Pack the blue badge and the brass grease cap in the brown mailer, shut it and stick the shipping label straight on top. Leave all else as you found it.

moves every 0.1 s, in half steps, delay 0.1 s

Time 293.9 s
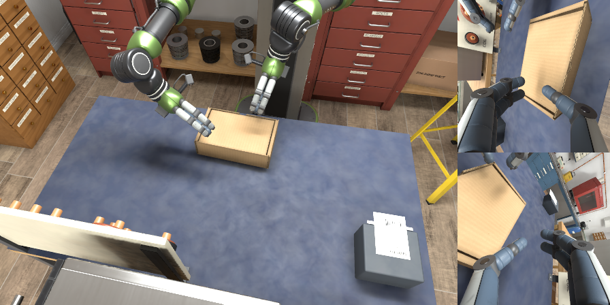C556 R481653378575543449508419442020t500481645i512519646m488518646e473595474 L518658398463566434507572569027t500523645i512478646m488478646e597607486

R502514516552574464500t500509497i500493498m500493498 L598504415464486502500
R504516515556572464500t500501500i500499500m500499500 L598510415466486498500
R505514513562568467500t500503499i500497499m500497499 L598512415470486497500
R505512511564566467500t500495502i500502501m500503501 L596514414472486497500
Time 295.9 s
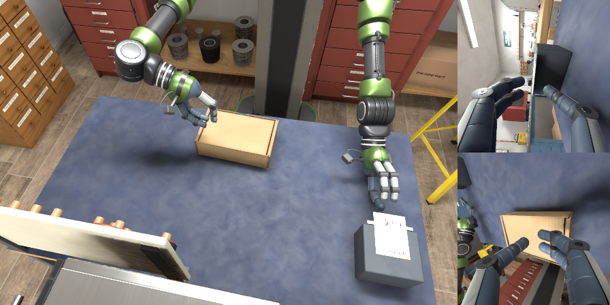C556 R482652386548587487416550522014t500484645i512515646m488515646e474597476 L590670333494500400500600500030t500524645i512478646m488477647e596603460

hold
hold
hold
hold
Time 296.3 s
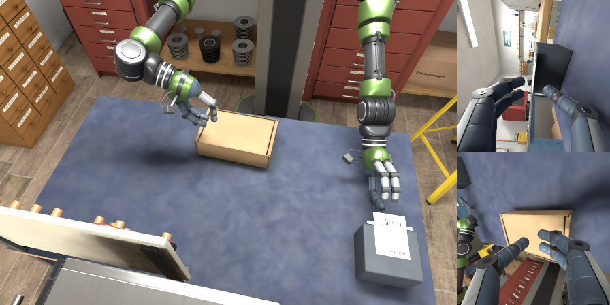C556 R482652386548587487416549523014t500484645i512515646m488515646e474597476 L590670333494500400500600500030t500524645i512478646m488477647e596603460

L498498500
hold
hold
L500498502
hold
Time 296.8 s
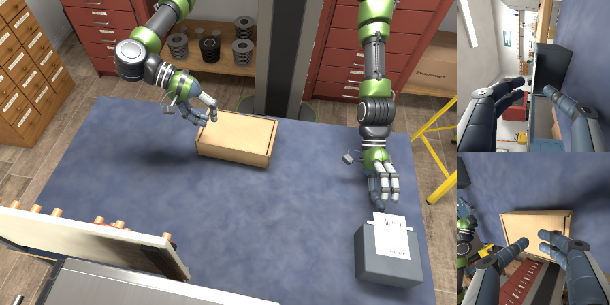C556 R482652386548587487416549523014t500484645i512515646m488515646e474597476 L590670333494500400500600500030t500524645i512478646m488477647e596603460

hold
L499496488t500496501i500504501m500505500
L499496474
L498496462t500496500i500504500
L499496460t500496499i500503499m500504499
L498498462t500498500i500501500m500501500
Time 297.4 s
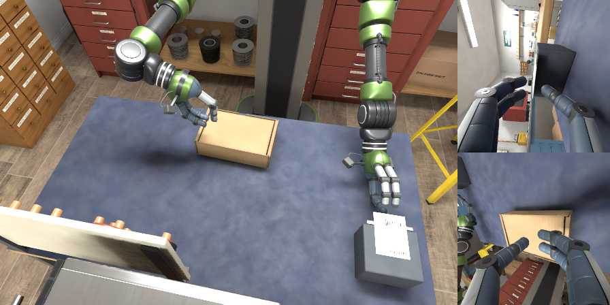C556 R482652386548587487416549523014t500484645i512515646m488515646e474597476 L589670330494499400500600499022t500521646i512481647m488481647e596602455

L500498468
L500498480
hold
L500496498
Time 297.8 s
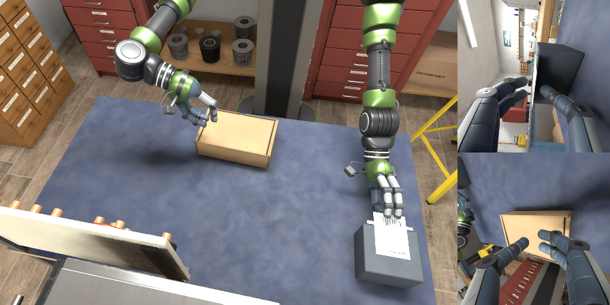C556 R482652386548587487416549523014t500484645i512515646m488515646e474597476 L589670324494500400500600500020t500519646i512482647m488482647e595598447

Lt500495500i500505500m500505500
Lt500494500i500506500
Lt500494500i500506500m500506500
Lt500494500i500506500m500506500
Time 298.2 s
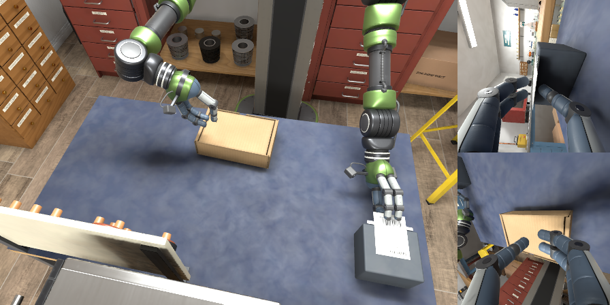C556 R482652386548587487416549523014t500484645i512515646m488515646e474597476 L589670323494500400500600500013t500515646i512485647m488485647e595598446

Lt500494500i500506500m500506500
Lt500494500i500506500m500506500
L502494504t500495500i500506500m500506500
L501482506t500496498i500504498m500503498
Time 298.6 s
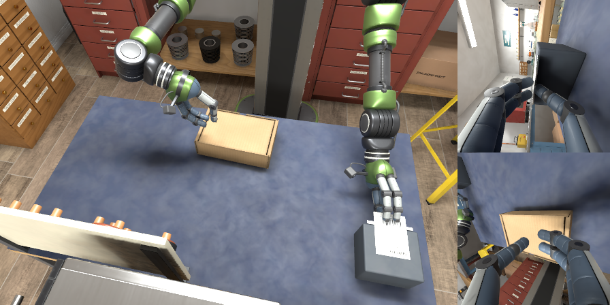C556 R482652386548587487416549523014t500484645i512515646m488515646e474597476 L589670323494500400500600500000t500508646i512492647m488492647e595598446

L501464510t500493496i500506497m500505497
L500452514t500490494i500506496m500507496
L498446522m500506497
L485448528500502500500t500492496
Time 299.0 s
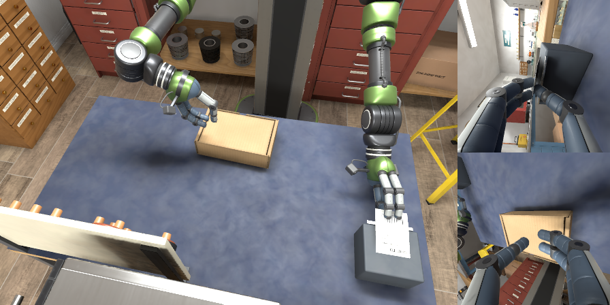C556 R482652386548587487416549523014t500484645i512515646m488515646e474597476 L589666324494500400500600500000t500507645i512494647m488493646e596600452

L467456539
L441468556500504502500
L419476571500506502500
L404484584502506502500
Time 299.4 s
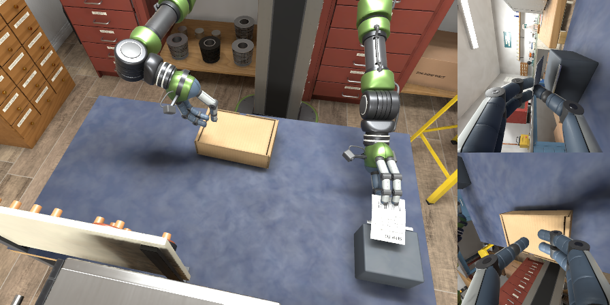C556 R482652386548587487416549523014t500484645i512515646m488515646e474597476 L584659330493501400500600501000t500507645i512493646m488493646e595604463

L399488591504506500500
L397492593504504500500
L397494593506504499500
L395494593506504499500
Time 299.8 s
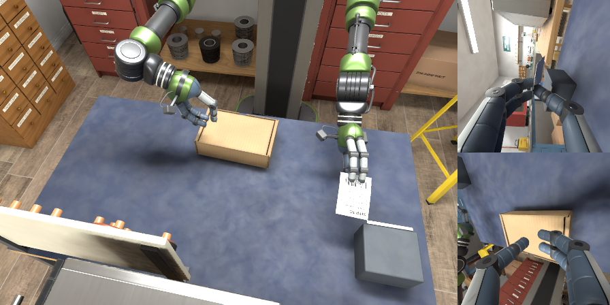C556 R482652386548587487416549523014t500484645i512515646m488515646e474597476 L568657344490503400499600503000t500507645i512493646m488493646e595606477

L397494593506504499500
L397494593506504499500
L399494595
L397492595504502498500
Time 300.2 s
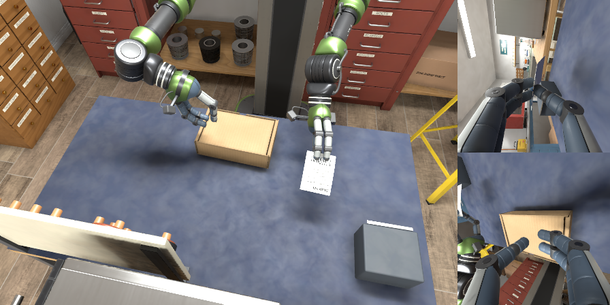C556 R482652386548587487416549523014t500484645i512515646m488515646e474596476 L550656359489507401500600507000t500507645i512493646m488493646e596607485

L399494595504502498500
L399494595
L399494595502502498500
L397492595
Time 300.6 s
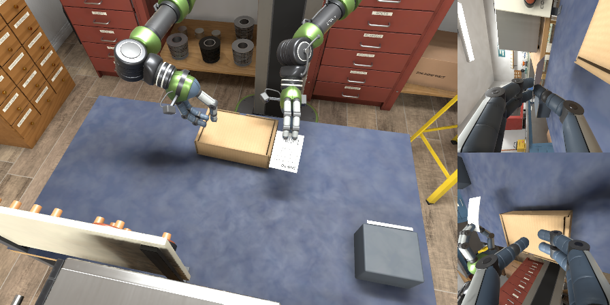C556 R482652386548587487416549523014t500484645i512515646m488515646e474596476 L533655375488510401501600509000t500507645i512493646m488493646e598607487

L399492593500500498500
L401492593498500498500
L405492590
L421492578498502500500
